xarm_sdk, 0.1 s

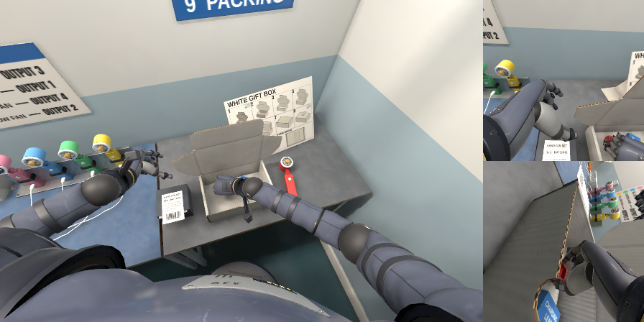R 459 134 825, 52 10 -85, -18 98 0, 22, tips 15 23 125, 15 75 125, 6 45 62, -10 43 56, -22 42 51. L 418 323 1012, 40 -47 -79, -76 -65 0, 54, tips 15 0 124, 15 -94 125, 6 -43 74, -10 -40 66, -22 -39 60. Base. Head 9 56. Camera 120 12 1550, 55 9 -83, 16 -99 0
right.set_servo_cartesian([458.9, 134.5, 825.4, 179.9, 32.0, -169.7])
right.set_gripper_position(192)
right.move_thumb(15.0, 23.2, 124.6)
right.move_index(15.0, 74.6, 125.5)
right.move_middle(6.4, 45.2, 62.4)
right.move_ring(-10.0, 42.8, 55.9)
right.move_little(-21.9, 41.5, 50.9)
left.set_servo_cartesian([418.4, 323.2, 1012.3, 179.8, -38.1, -49.1])
left.set_gripper_position(475)
left.move_thumb(14.5, 0.3, 124.5)
left.move_index(15.0, -93.7, 125.4)
left.move_middle(6.3, -43.2, 73.9)
left.move_ring(-9.9, -40.4, 65.8)
left.move_little(-21.6, -38.9, 59.9)
base.move(0.0, 0.0, 0.0)
head.move(9.0, 56.0)

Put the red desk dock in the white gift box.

right.set_servo_cartesian([459.2, 133.6, 823.3, 179.9, 32.0, -169.7])
right.set_gripper_position(58)
right.move_thumb(16.0, 34.2, 121.7)
right.move_index(16.7, 62.6, 123.4)
right.move_middle(6.4, 44.4, 63.1)
right.move_ring(-10.2, 43.1, 55.8)
right.move_little(-21.5, 41.5, 50.8)
left.set_servo_cartesian([418.3, 323.0, 1012.3, 179.8, -38.1, -49.1])
left.move_thumb(14.6, 0.1, 124.5)
left.move_middle(6.3, -43.2, 73.6)
left.move_ring(-9.9, -40.4, 65.6)
left.move_little(-20.6, -38.9, 59.2)
base.move(0.1, 0.0, 0.0)
head.move(8.9, 56.0)
